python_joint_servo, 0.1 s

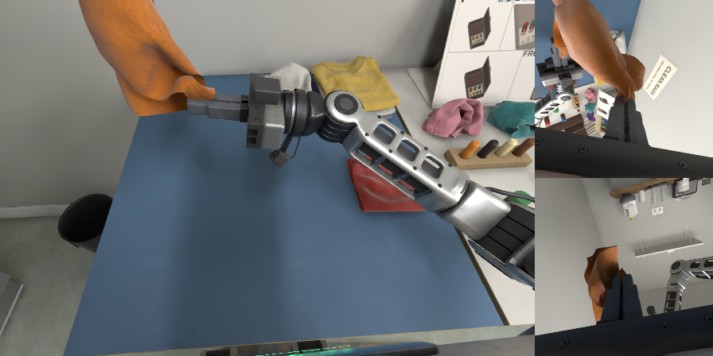R joints 33 27 -47 102 126 -36 -76, 419 67 302, 7 99 13, -100 7 0, 2. L joints 129 53 -89 110 107 -66 -36, 448 113 530, 55 -49 -68, 77 -1 63, 3. Torso joints 444. Base. Head -5 55. Camera 112 -6 546, 57 -5 -82, -9 -100 0
right.servo_j([0.582, 0.473, -0.827, 1.787, 2.199, -0.632, -1.323])
right.gripper.move(0.002)
left.servo_j([2.251, 0.919, -1.556, 1.923, 1.863, -1.159, -0.633])
left.gripper.move(0.003)
torso.move(0.444)
base.move(0.000, 0.000, 0.000)
head.move(-0.088, 0.959)

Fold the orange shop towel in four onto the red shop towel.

right.servo_j([0.760, 0.595, -0.945, 1.856, 2.144, -0.582, -1.119])
right.gripper.move(0.000)
left.servo_j([2.215, 1.013, -1.578, 1.926, 1.939, -1.141, -0.750])
